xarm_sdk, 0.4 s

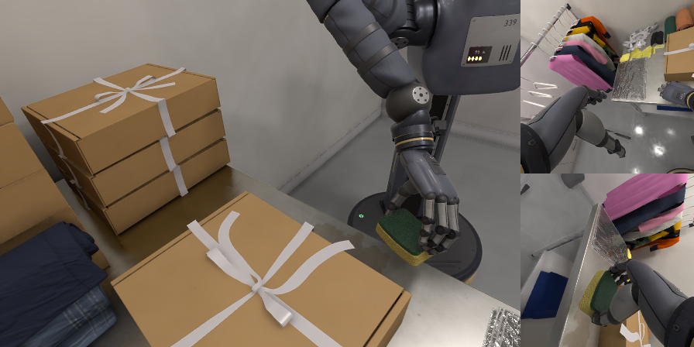R 567 -289 81, 28 -35 -89, 83 55 4, 80, tips 15 -2 124, 21 93 125, 4 93 125, -12 86 122, -27 88 109. L 501 -88 381, 0 0 -100, -100 0 0, 96, tips 15 12 123, 21 -106 124, 4 -106 125, -13 -107 122, -28 -104 102. Camera 945 -487 498, -79 -12 -60, -8 99 -10
right.set_servo_cartesian([566.7, -288.8, 80.6, 177.2, 26.4, 122.2])
right.set_gripper_position(705)
right.move_thumb(14.8, -1.7, 123.8)
right.move_index(21.0, 93.1, 125.0)
right.move_middle(4.0, 92.7, 125.3)
right.move_ring(-12.5, 86.2, 121.6)
right.move_little(-27.4, 87.7, 109.1)
left.set_servo_cartesian([501.4, -88.0, 381.2, 180.0, 0.0, -89.9])
left.set_gripper_position(850)
left.move_thumb(15.1, 12.0, 123.1)
left.move_index(21.1, -105.7, 124.2)
left.move_middle(4.0, -106.2, 125.3)
left.move_ring(-12.5, -106.9, 121.5)
left.move_little(-28.1, -104.4, 102.2)

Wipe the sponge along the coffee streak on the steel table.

right.set_servo_cartesian([566.9, -289.0, 80.2, 177.2, 26.3, 122.2])
right.set_gripper_position(574)
right.move_thumb(15.1, 3.0, 124.3)
right.move_index(21.0, 90.6, 125.3)
right.move_middle(4.0, 90.7, 125.3)
right.move_ring(-12.4, 85.7, 121.6)
left.set_servo_cartesian([501.5, -88.3, 381.1, 180.0, 0.0, -89.9])
